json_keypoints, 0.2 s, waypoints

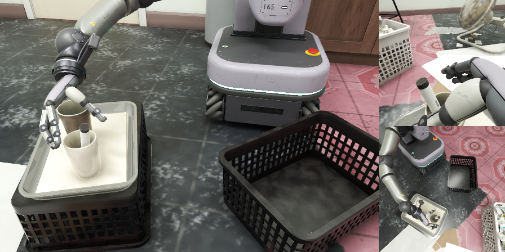R 679 -369 297, 38 66 -64, 86 -51 0, 81, tips 13 -10 103, 17 88 105, 3 90 105, -10 90 102. Camera 1085 -74 636, -79 -16 -59, -20 98 0
{"arm": {"points": [632.5, -448.6, 374.4, 635.2, -344.0, 297.1, 722.1, -394.8, 296.9], "thumb": [12.8, -10.2, 103.2], "index": [17.2, 88.1, 104.5], "middle": [3.3, 89.5, 105.4], "ring": [-10.3, 90.2, 102.2]}}

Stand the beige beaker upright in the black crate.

{"arm": {"points": [632.9, -445.4, 379.3, 634.1, -345.0, 296.5, 720.8, -396.2, 296.9], "thumb": [12.8, -10.2, 103.5], "index": [17.2, 89.4, 104.1], "middle": [3.3, 89.5, 104.7], "ring": [-10.2, 89.7, 102.0]}}
